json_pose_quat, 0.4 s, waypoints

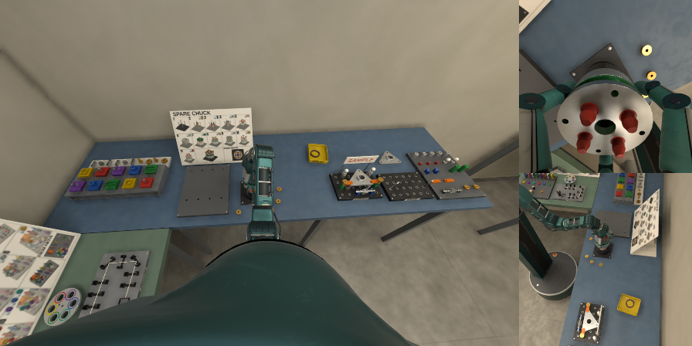R 565 100 140, 0 -1 -100, -79 -62 1, 96, tips 0 -57 152, 48 28 152, -49 28 152. Base. Head 8 54. Camera 105 12 836, 57 8 -81, 14 -99 0
{"arm": {"position": [0.565, 0.100, 0.140], "rotation": [0.004, 0.899, -0.437, 0.000], "gripper": 0.096, "thumb": [0.000, -0.057, 0.152], "index": [0.048, 0.028, 0.152], "middle": [-0.049, 0.028, 0.152]}, "base": [0.000, 0.000, 0.000], "head": [0.139, 0.951]}

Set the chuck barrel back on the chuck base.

{"arm": {"position": [0.564, 0.106, 0.144], "rotation": [0.001, 0.900, -0.436, 0.000], "gripper": 0.081, "thumb": [0.000, -0.011, 0.140], "index": [-0.009, -0.006, 0.122], "middle": [0.010, -0.005, 0.121]}, "head": [0.138, 0.951]}
